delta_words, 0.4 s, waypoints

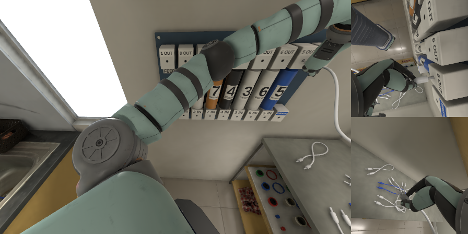R 587 284 138, -5 99 -9, 86 0 -52, 3, tips 14 29 104, 14 50 105, 6 38 53. L 437 144 377, 73 47 50, 42 -88 22, 0, tips 12 -32 105, 18 -48 106, 3 -42 105. Base. Head 52 42. Camera 1500, -2 68 73, 100 2 0

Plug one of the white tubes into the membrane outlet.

R near 1 tipaway 0 close 2t501525489i503478489m500500500 L up 1 away 4 tipaway 0 open 1t503481492i498513495m501505497 B500500500
